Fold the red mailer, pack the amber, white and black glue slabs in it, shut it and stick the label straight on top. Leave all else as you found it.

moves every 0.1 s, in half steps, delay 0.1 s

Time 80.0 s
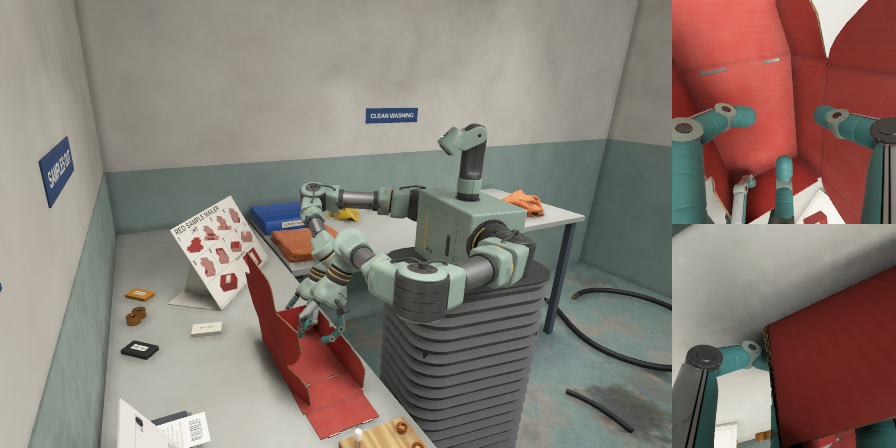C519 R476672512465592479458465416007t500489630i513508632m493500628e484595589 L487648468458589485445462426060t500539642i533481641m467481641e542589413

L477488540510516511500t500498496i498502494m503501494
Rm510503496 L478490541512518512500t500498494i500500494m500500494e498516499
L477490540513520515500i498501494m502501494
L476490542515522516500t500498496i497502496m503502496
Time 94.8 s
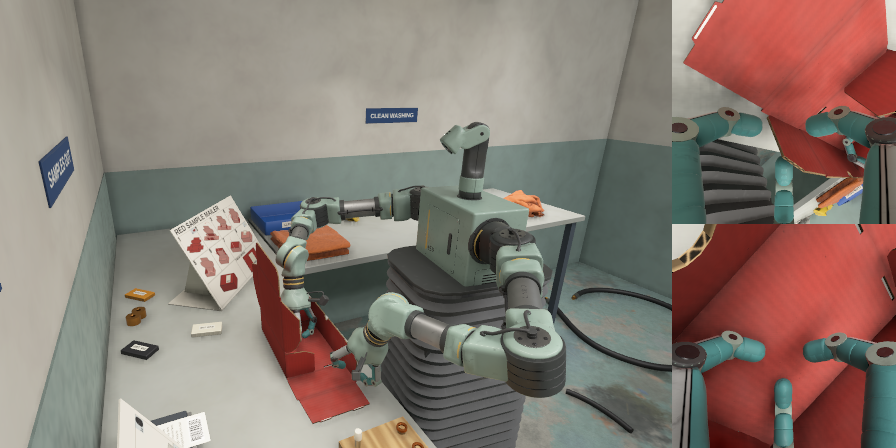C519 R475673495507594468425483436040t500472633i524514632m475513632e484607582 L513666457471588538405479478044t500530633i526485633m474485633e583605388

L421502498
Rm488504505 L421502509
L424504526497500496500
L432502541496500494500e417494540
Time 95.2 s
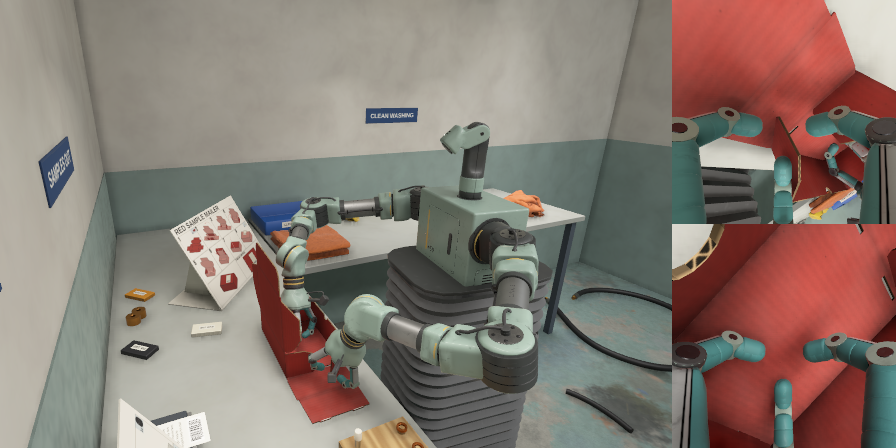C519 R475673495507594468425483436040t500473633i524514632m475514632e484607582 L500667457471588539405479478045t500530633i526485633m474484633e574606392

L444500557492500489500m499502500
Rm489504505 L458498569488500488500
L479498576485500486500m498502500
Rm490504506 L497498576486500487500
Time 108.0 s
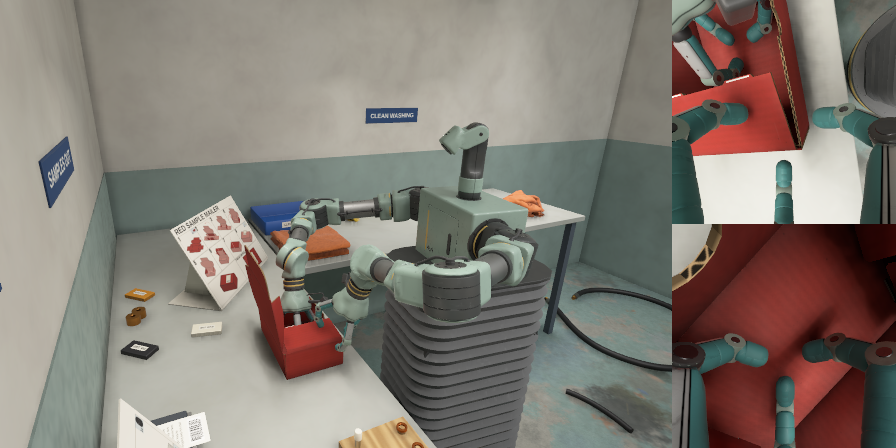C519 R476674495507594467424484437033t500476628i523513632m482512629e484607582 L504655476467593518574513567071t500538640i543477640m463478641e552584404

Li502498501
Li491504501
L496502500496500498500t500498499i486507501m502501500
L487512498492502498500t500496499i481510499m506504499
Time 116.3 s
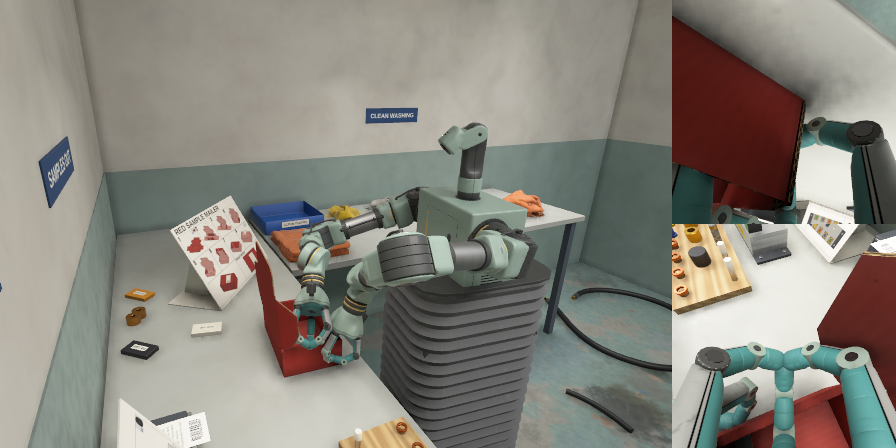C519 R487649454499560420412538529000t500492633i506503633m494504633e488625570 L500671469464592483593535489007t500511628i515493631m493499626e536577423

R502526501m503498497
R503532499
R503538499
R503542499i496499498 Li478511483m511504492
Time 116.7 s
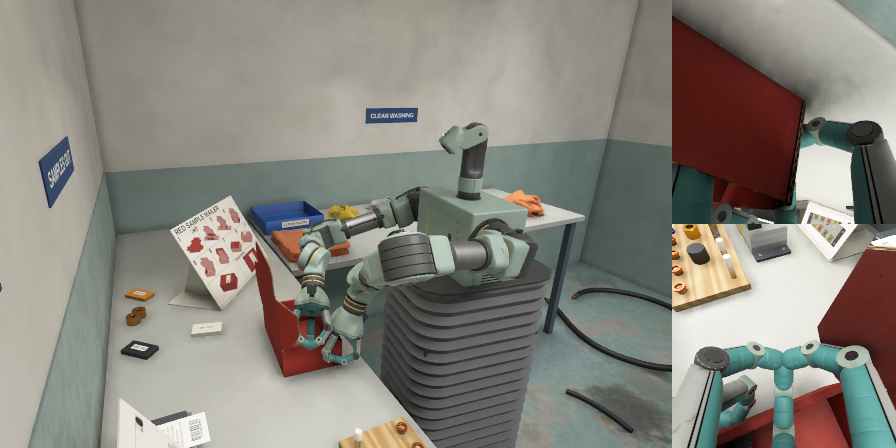C519 R487650455499561421412537529000t500491634i507502633m496502633e488625570 L500671469463592483593535489007t500511628i515493631m493499626e536577423

R501548498t500503497
R502554496i496499497m500501497
R502554496i497500497
Rt500503498i497500498
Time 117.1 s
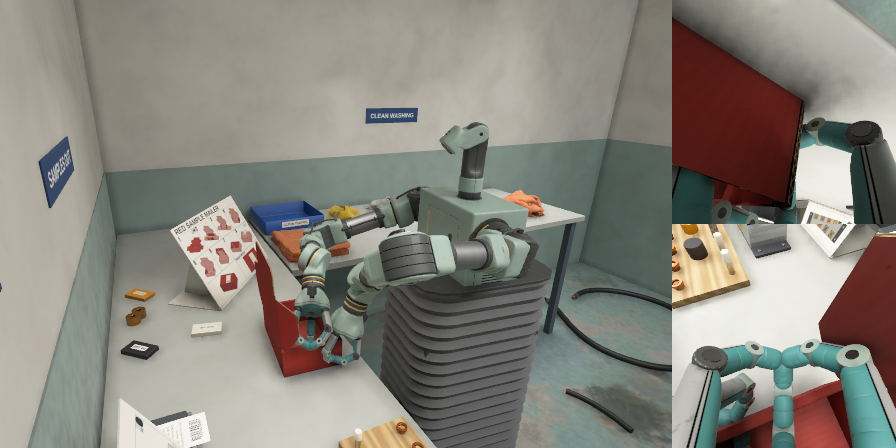C519 R487651455498562422412536530000t500490633i509501632m497501633e488625570 L500671469463591483593535488007t500510628i516493633m493499626e536578423

Rt500503498 Li477511480m511504491
Rm498503498
hold
Rt500503499i497501499
Rm497504499
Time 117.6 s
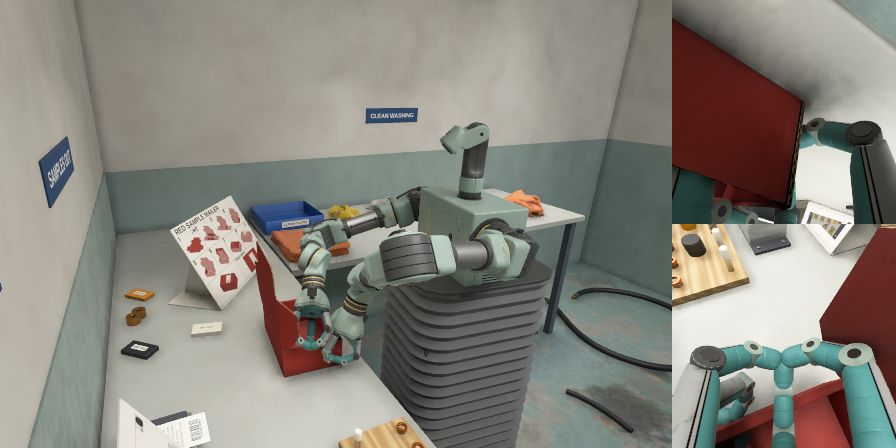C519 R487651455498563422412535531000t500489633i510501631m498501632e488625569 L500671469463591483593535488007t500510628i516493633m493499626e536578423

Rt500502499
R503542495491500496500t500502498m497505499
R503520495i497500499
R503492495t500502498i498501499m496505499
R503462495t500501499
R503440495i499500500e496488498 L501500498
R509438486491498500500 L508500484
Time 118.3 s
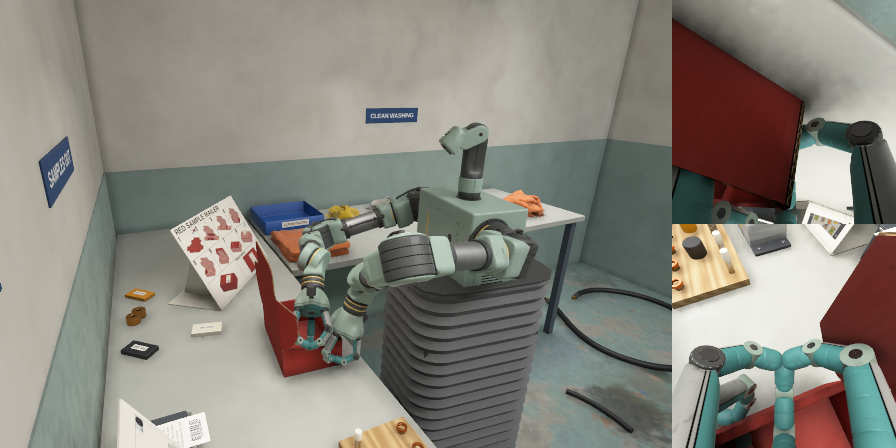C519 R487650454499563422412537531001t500490632i509502630m495504631e488624569 L500671469463592483593535488007t500510628i516493633m493499626e536578423

R517456475496496500500t500507495i492495493m508496493 L515500465499498502500
R523476462497494501500t500513490i484491485m515492485 L520500448499496502500
R522484455t500515488i481489481m518490481 L521500441500494500500
R520488454500496500500t500510492i486492487m513493487 L521500441500494500500
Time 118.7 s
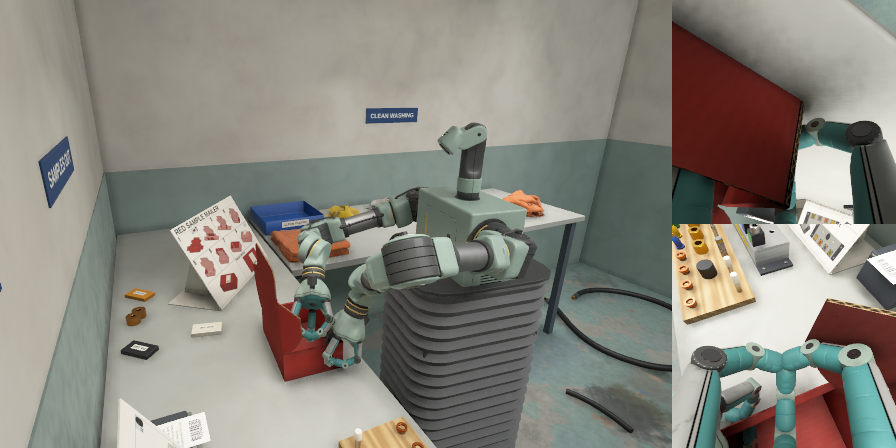C519 R489642451500560420412538528000t500492630i508501629m497505629e488621566 L501671464463591483593535489006t500510628i515493633m493499626e539577419

R519488456500496500500t500505496i490495492m508495493 L521500441498494499500
R518488458500494500500t500501499i495498497m502498497 L521500441497494501500t500493496i479510483m509503493
R521488457t500497502i500502502m497501502 L520500443t500493495i478511481m510503492
R521488457499494502500t500497502i501502502m497501502 L519500442499496502500t500492494i478511480m511504491e549514453
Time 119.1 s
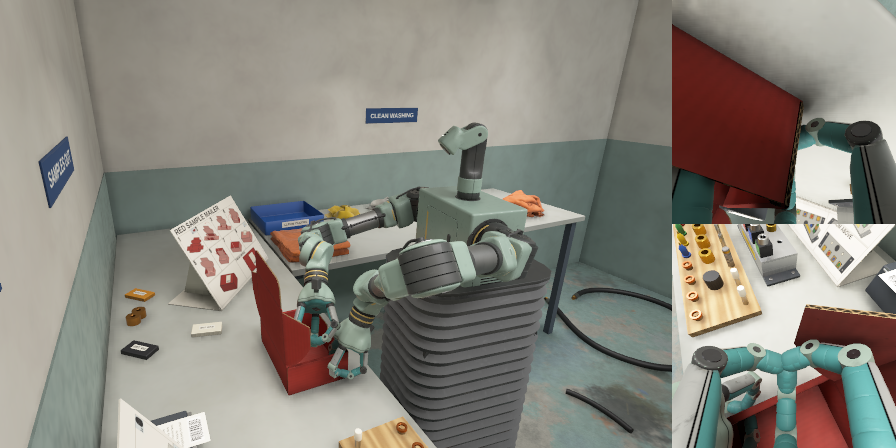C519 R492641443503560420411538526000t500492629i508501629m497505629e489619558 L505671455464592482593535492006t500510628i515493633m493499626e546577412

R521488457 L519500442500494500500e553522450
R521486457500496500500t500502499i497499498m502498498 L519500441e557526450
R518486462500496500500t500502497i496499495m503497495 L520500445499494502500e555526453
R513488482t500501498i498500497m500499497 L514500460t500494496i480510483m509503493e539520470
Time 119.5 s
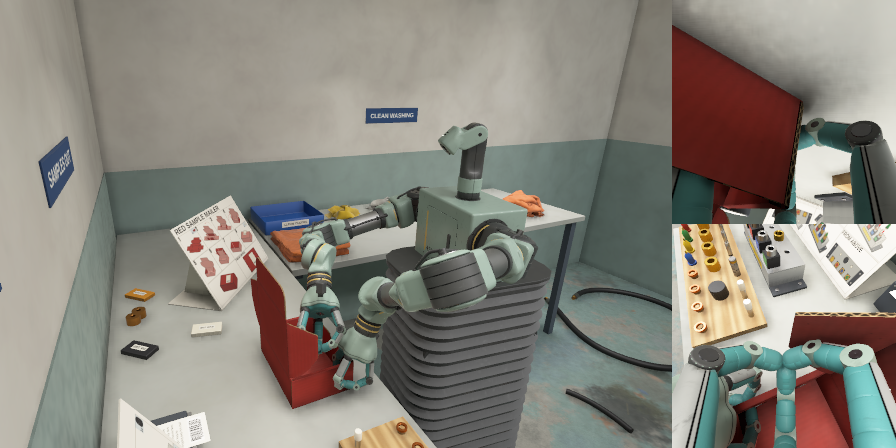C519 R495639435505560420410538523002t500490631i509502631m494506630e490618551 L508671445465592481594535495006t500510627i515493632m493499626e555579404

R508490506t500500499m500500499 Lt500495497i481510485m508502494e518510486
R501490525t500499501i501502501m498502501 Lt500496498i483508487m506501496
R496492536t500495502i505504503m494504503 Lt500497499i484508488m505500497
R496492540t500493503i508505504m492505504 L499498502t500499500i487506491m502499499
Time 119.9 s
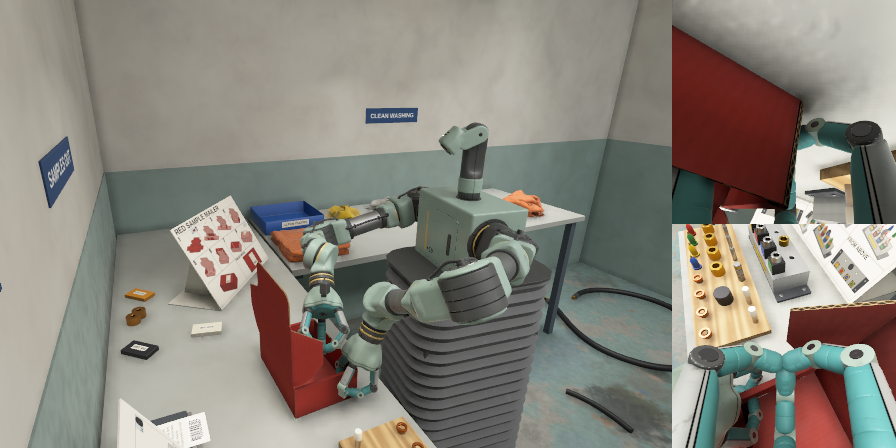C519 R496638434506560421410538522001t500490630i508502629m494505628e491616549 L509671440465591481593535496006t500510627i515493632m493499626e560580400

R495492542t500492502i508505503m491505503 Lt500504503i495501497m496495504
R493490543m494502502 Lt500508505i500498500m491492506
R489490546t500496501i503503501m496501501 L501496503t500509505i502497500m490491506
R488492549 Lt500510504i504496501m489491505
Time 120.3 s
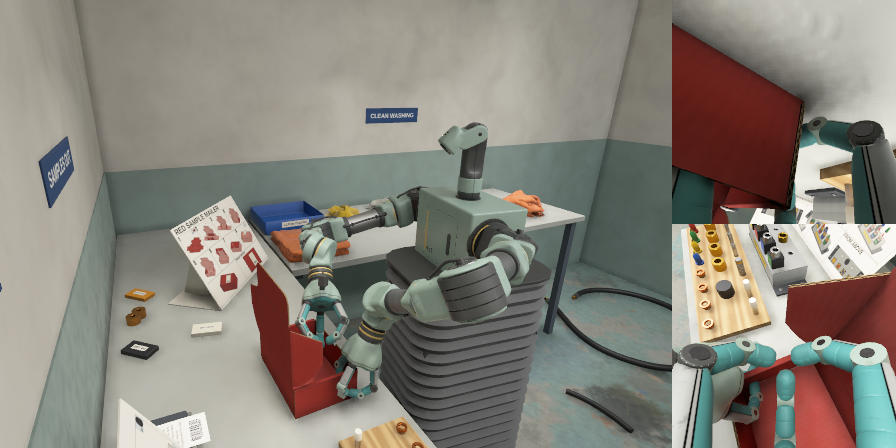C519 R495637440506560420410538522019t500482632i516507632m486510632e489616556 L509671439465591480593535496011t500513630i515493632m490496629e560580400

R485492550t500498500i502502500m497501500 L503492504t500505501i504497500m494496502
R483492554m498501500 L501490503t500505500i505496500m495498501
R481490558t500497500i502502500m497501500 L503484504t500502500i503498500
R479490563t500498500 L505464504t500504500i504498500m496498500
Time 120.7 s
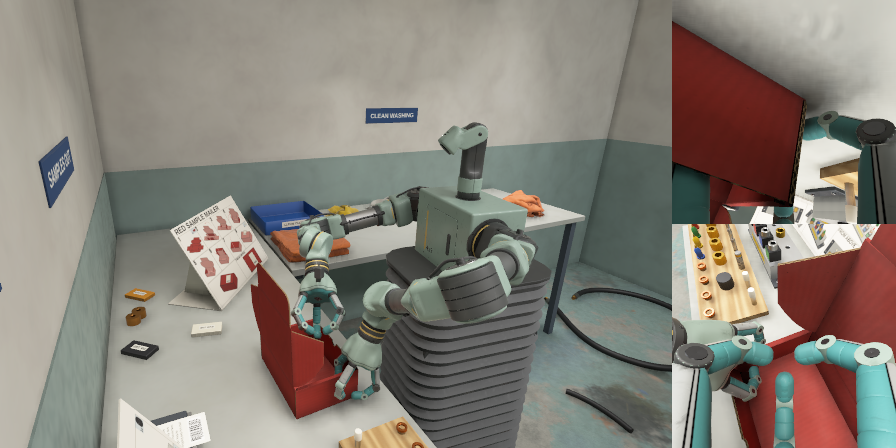C519 R493636448506560420410538522025t500480633i518510633m483511632e487616563 L509671440464591480593536496028t500522633i519489633m481488633e560580400

R474490568t500497500i503502500m497501500 L510440507i502499500m498499499
R473490571i502501500 L515416510t500504500i503499500m497498500
R468490576t500497500i503502500m497501500 L519402511i502499500m498499500
R467490578m498501500 L515398516m498499500
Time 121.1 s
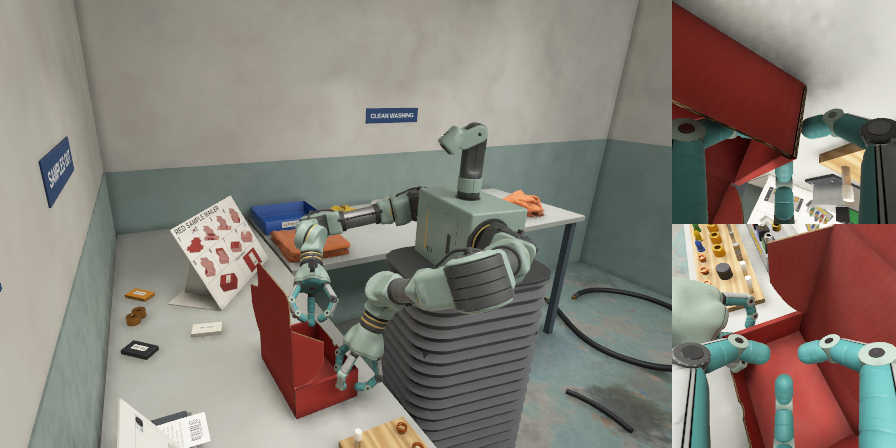C519 R488634459505560420410538522030t500477632i520511633m480512632e485615574 L510663440464591480593536496036t500526633i522487633m478487633e563574399

R466492577t500498500e503506568 L509408518
R476494555 L504436515
R487496532 L502466510
hold
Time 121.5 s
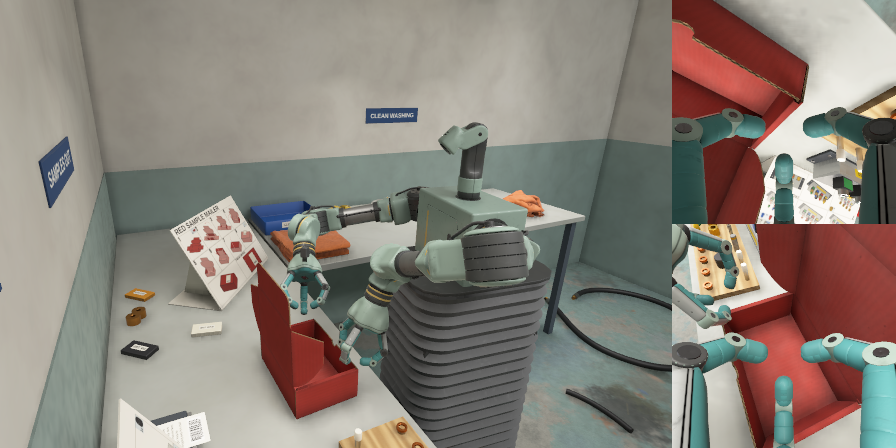C519 R483633471506560420410538522035t500475632i522513633m478512632e486616585 L512648442464591480593536496039t500528633i524486633m476486633e567564400

hold
hold
hold
hold
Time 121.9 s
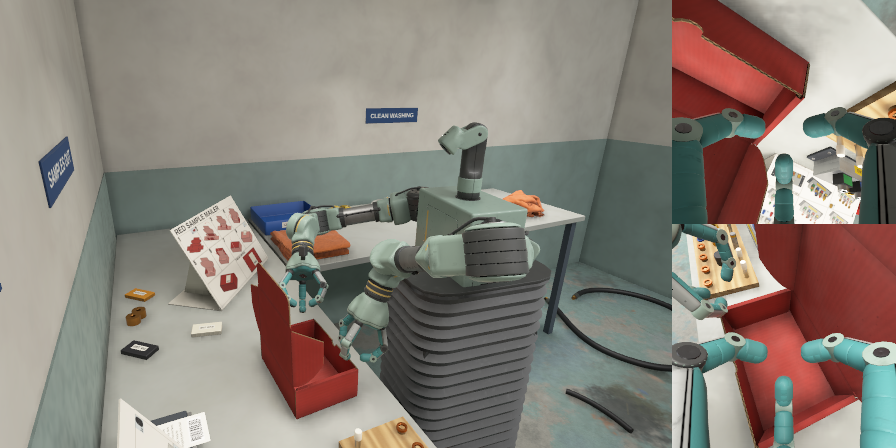C519 R482633472506560421410538522035t500475632i522513633m478512632e486616586 L512647443464591480593536496039t500528633i524486633m476486633e567563401

hold
L503496504
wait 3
L502464501t500503500i503498500m498498500
L502434501m497498500
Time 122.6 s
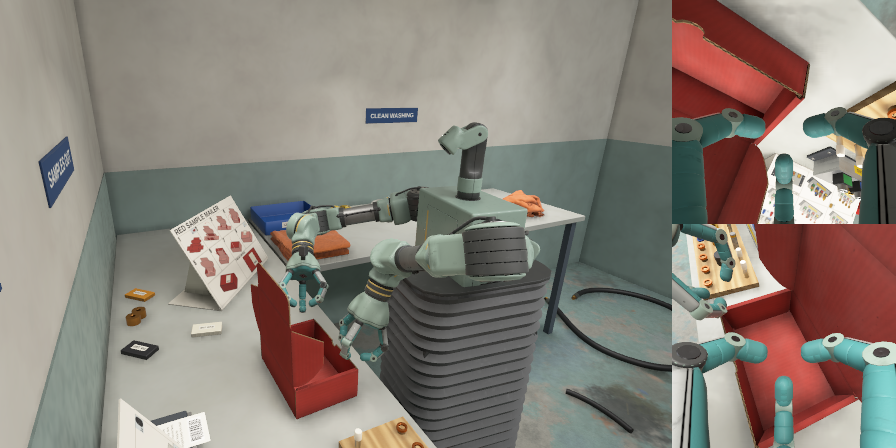C519 R482633472506560421410538522035t500475632i522513633m478512632e486616586 L512646443464591480593536496039t500528633i524486633m476486633e567563401

L502408501500500500500t500505501i504497501m496497501
L504406502
L503432504i502499501m498499501
L501462503
